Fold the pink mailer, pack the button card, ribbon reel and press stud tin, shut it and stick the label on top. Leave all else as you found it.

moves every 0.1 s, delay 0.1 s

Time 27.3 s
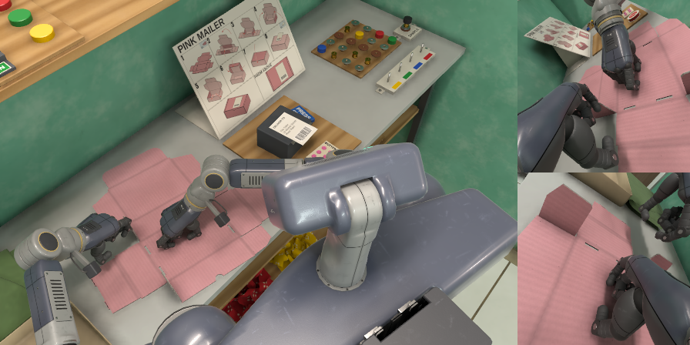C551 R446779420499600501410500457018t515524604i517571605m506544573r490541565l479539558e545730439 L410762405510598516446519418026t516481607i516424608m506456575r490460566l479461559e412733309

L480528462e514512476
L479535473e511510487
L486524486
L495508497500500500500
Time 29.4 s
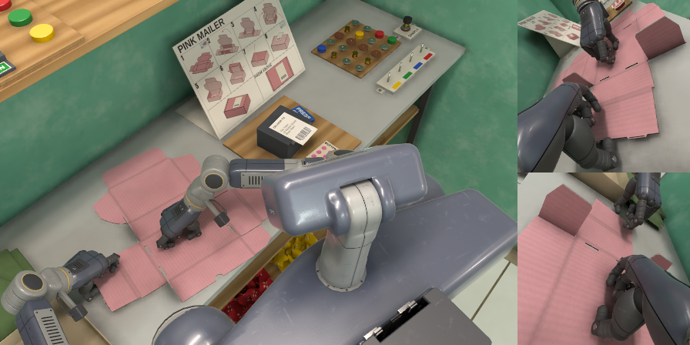C551 R446779420500600501410500457018t515524604i517571605m506544573r490541565l479539558e545730439 L404775392510598516446519418028t516483608i516424608m506456575r490460566l479461559e419740299

L511483507
L515484510t502497498
L514486510t503497498
L501492500
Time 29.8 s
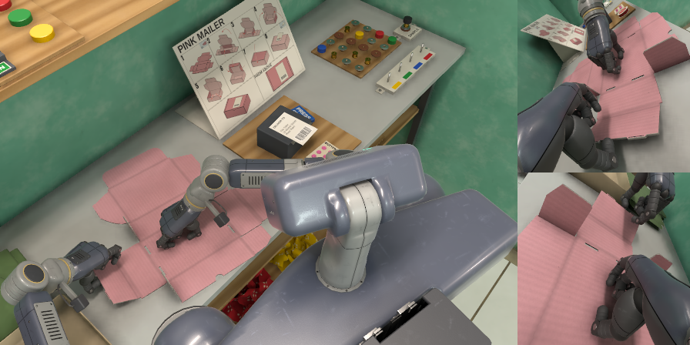C551 R446779420500600501410500457019t515523604i517571605m506544573r490541565l479539558e545730439 L407767394510598516446519418028t515483607i516424608m506456575r490460566l479461559e417737299

L486501489t503498499
L481517486t499500500e503501494
L487530490t498501501
L494532496
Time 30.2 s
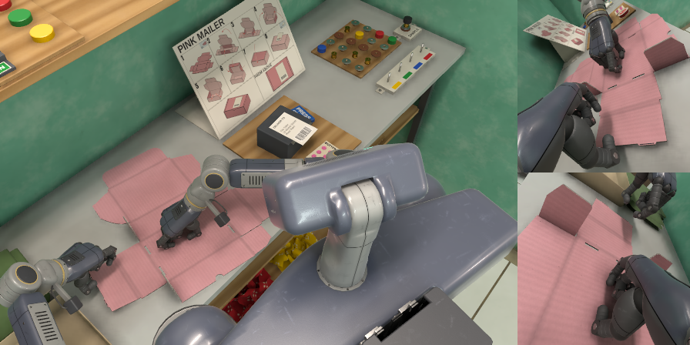C551 R446779420499600501410500456018t515524604i517571605m506544573r490541565l479539558e545730439 L403769391510598516446519418025t518480605i516424608m506456575r490460566l479461559e417737298

L501525501
L510513508
L517502512
L517492512501501499500e499500502
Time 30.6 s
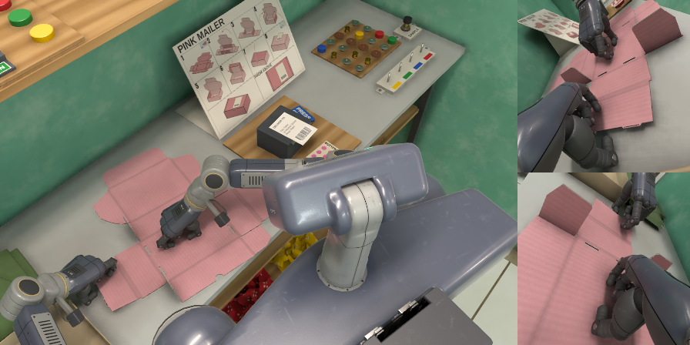C551 R446779420499600501410500457018t515524604i517571605m506544573r490541565l479539558e545730439 L403778391510598516447519418025t515481606i516424608m506456575r490460566l479461559e420741299

L512481510502500498500
L509473507503500498500
L510472507504500497500t501500500
L511474508504500497500
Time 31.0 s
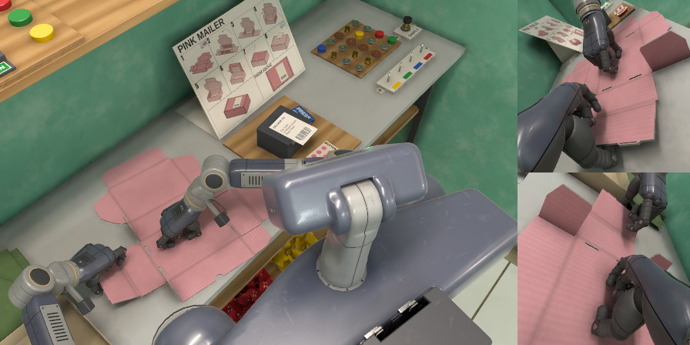C551 R446779420500600501410500457018t515524604i517571605m506544573r490541565l479539558e545730439 L409771395512598519446522419026t516482607i516424608m506456575r490460566l479461559e419740299

L513476509504500497500
L514476510504500497500e497497501
L514477510505500497500
L516481511505500497500
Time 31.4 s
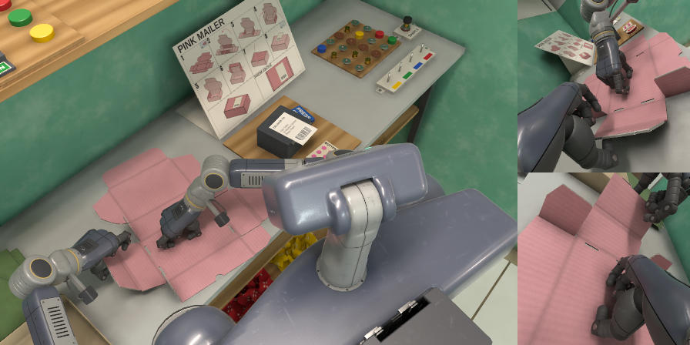C551 R446779420499600501410500457018t515524604i517571605m506544573r490541565l479539558e545730439 L414760399516596525448530420026t516482607i516424608m506456575r490460566l479461559e418739300

L518484513505500497500
L519485514505500496500
L522486516504500497500
L531489523503500498500e499501511
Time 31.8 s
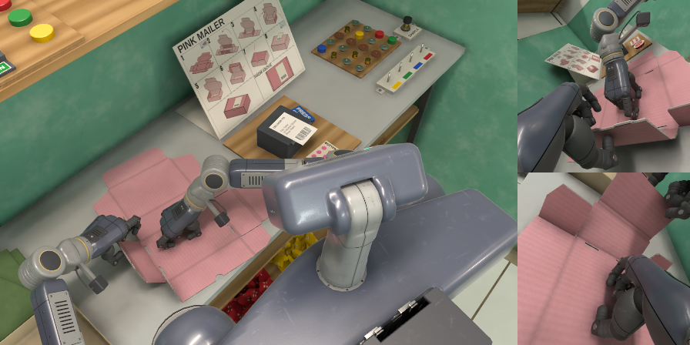C551 R446779420499600501410500457018t515524604i517571605m506544573r490541565l479539558e545730439 L422752405521592532449538423026t517482607i516424608m506456575r490460566l479461559e419740302

L535491527e496499515
L518486514498500501500m500500499e490490512
L498478499495500503500e483479505
L494472496492500505500
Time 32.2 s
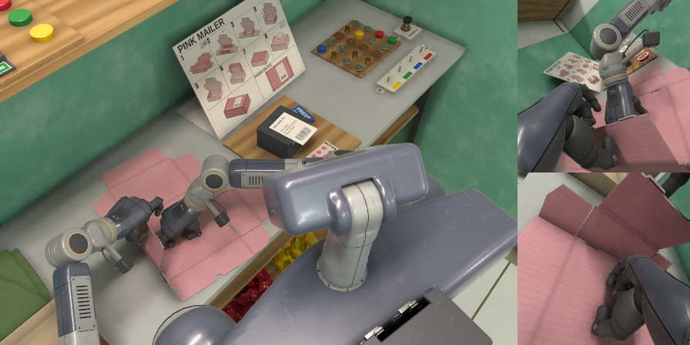C551 R446779420499600500410500456018t515524604i517571605m506544573r490541565l479539558e545730439 L433746413522592533449540423026t517482607i516424608m506456575r490460566l479461559e416739308

L500472500491500506500
L502483502t499500500
L501495502
hold
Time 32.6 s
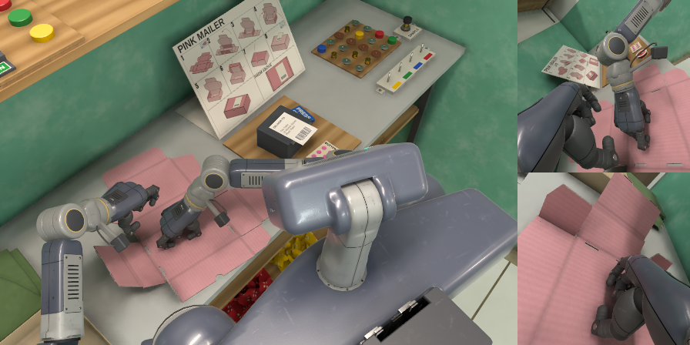C551 R446779420499600500410500457018t515524604i517571605m506544573r490541565l479539558e545730439 L432736412515596523447528420026t517482607i516424608m506456574r490460566l479461559e408727312

hold
hold
hold
R505495501
R507476505 L502503501499500501500
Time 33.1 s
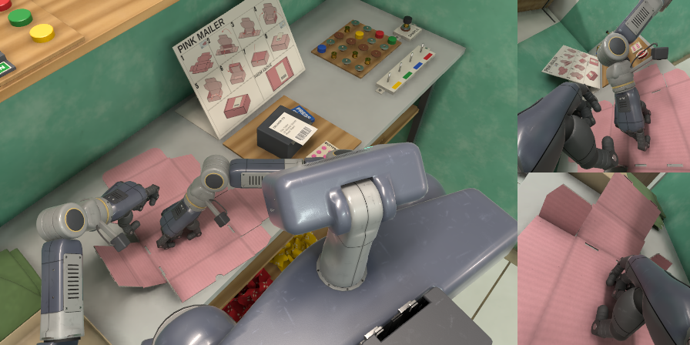C551 R446779420500600501410500456019t515523605i517572605m506544573r490541565l479539558e545730439 L432736412515596523447528420026t516482607i516424608m506456574r490460566l479461559e409727312

R511466517499502501500t501497501i500502501m500500501r500500501l500500501 L512518506494504505500
R519470528500503501500i500501500 L523535512490508508500
R524479535e521490508 L527543516489509509500e499494531
R525487539500503500500e521492506 L527544517490508509500e500495533
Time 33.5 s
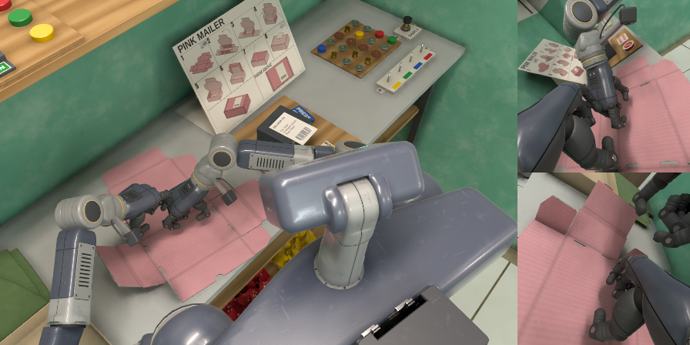C551 R452767430500600500409500459025t516519606i516575608m506543574r490541566l478539559e550727442 L437747416509599512439515422026t516482607i516424608m506456574r490460566l479461559e408726318

R523494541499504501500e520498503 L526543517492507507500e505501531
R520499541499504503500e518502499 L527543517494505505500e509506529
R515508542498504506500e514507496 L526542517e512511524
R510516542497505508500 L525539516
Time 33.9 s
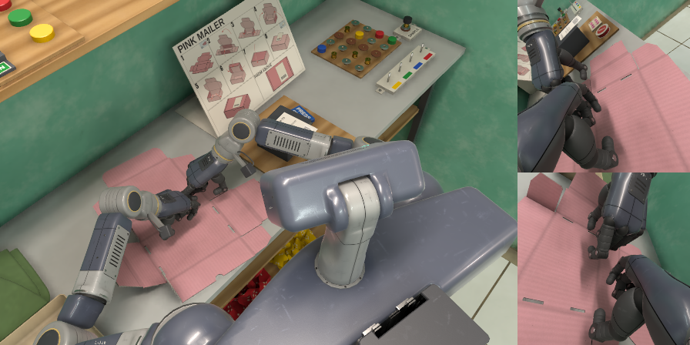C551 R461765448496600499407496464026t516519606i516575608m506544574r490541566l478539559e559725444 L448766424500600500432500427026t516482607i516424608m506456574r490460566l479461559e410726331

R507522541497505509500 L515531509
R505523537497505510500 L505523502
R502515521 L499514498
R500505506500501502500 L497508495
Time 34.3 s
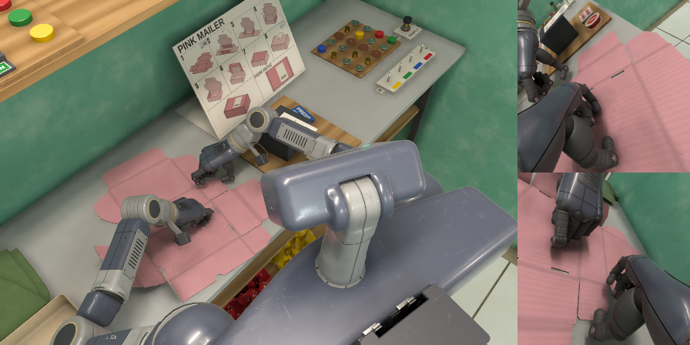C551 R463775465483598494406482471026t516519606i516575608m506544574r490541566l478539559e562732440 L454779427501600500432501427026t516482606i516425607m506456574r490460566l479461559e414732335

L490507490
R500500499 L484508486t501501501
L486512488499500501500t501503501i500502501
L492516492t501501501e500503494
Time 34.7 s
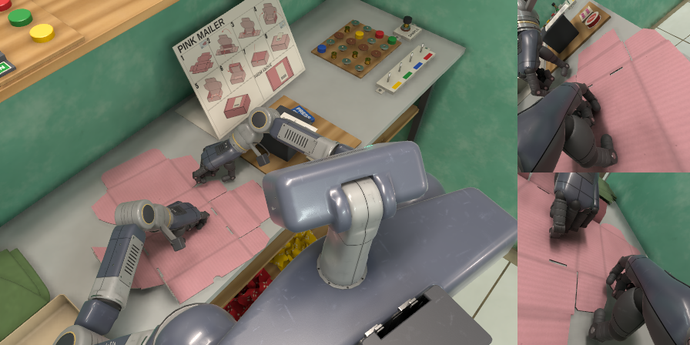C551 R463775466482598494406481472026t516519606i516575608m506544574r490541566l478539559e561732440 L450779424501600501432501427023t516478606i516423607m506456574r490460566l479461559e414733332

L495517494t501499500i501504500m500500497r500499498l500500498
Lt501499500i501506500r500500497l501500497
Lt501498501i501507500m500500497
Lt501501501i500505501m500500497r500500497l501499497
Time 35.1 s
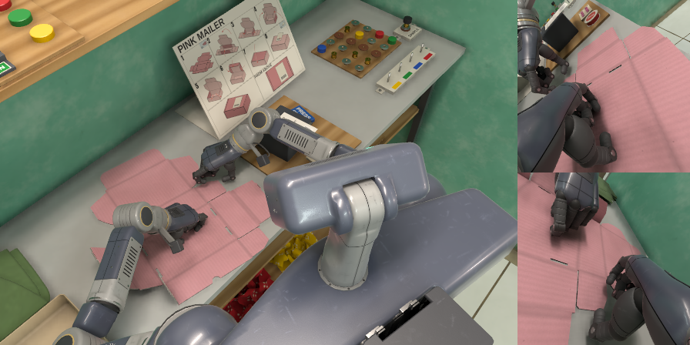C551 R463775466482598494406481472026t516519606i516575608m506544574r490541566l478539559e561732440 L450779424500600501432501427019t516475604i517425605m506456571r490460564l479461557e414733331

Lt501503502i500502502m500500497r500500497
Lt501505502i500500502m500500497l500500498
R499500500 Lt500505503i499499503r500499498l500500499
R498500500 Lt500505503i499498503r500499500
Lm500500502r500499501l500500501
